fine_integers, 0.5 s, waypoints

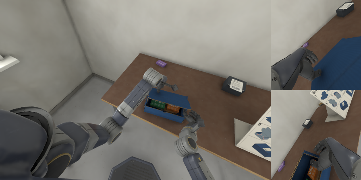R 474 -181 910, 89 33 -32, 24 -93 -29, 32, tips 15 23 124, 21 70 125, 4 70 125, -12 70 121, -28 75 109. L 575 2 935, 6 -2 -100, -96 27 -7, 30, tips 15 -25 124, 21 -69 125, 4 -69 125, -13 -70 121, -27 -72 109. Base. Camera 106 22 1481, 59 18 -79, 30 -96 0
47365,-18102,90951,-22844,-472,-15484,3196,1525,2302,12403,2064,7007,12514,429,6989,12506,-1232,7013,12113,-2810,7550,10889,57513,194,93481,-18764,24698,-848,2974,1534,-2467,12385,2115,-6936,12541,386,-6946,12504,-1290,-6995,12120,-2741,-7171,10933,0,0,0

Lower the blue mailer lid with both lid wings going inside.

44864,-23352,92300,-22771,-366,-15512,3212,1553,2345,12393,2061,7057,12529,432,7029,12514,-1229,7098,12155,-2786,7299,10948,56411,-3,91349,-16942,25966,-919,3102,1549,-2432,12387,2108,-6873,12539,383,-6951,12500,-1293,-7000,12117,-2777,-7217,10929,31,-25,-1
